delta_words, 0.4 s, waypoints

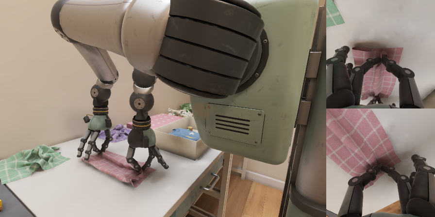R -59 323 576, 1 100 8, 93 -4 37, 0, tips 0 -10 145, 23 77 145, 0 7 147, -23 84 143. L -240 322 695, 1 100 -9, 55 7 83, 0, tips 0 11 144, 23 -78 145, 0 -6 146, -23 -78 145. Base. Camera 352, 1 19 98, 100 -5 0

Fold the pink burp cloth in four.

R left 1 down 3 near 4 tipaway 1 ccw 3t500516493i500500500m500475486r500505496 L left 3 down 3 near 4t500486494i500500500m500521489r500500500 B500500500
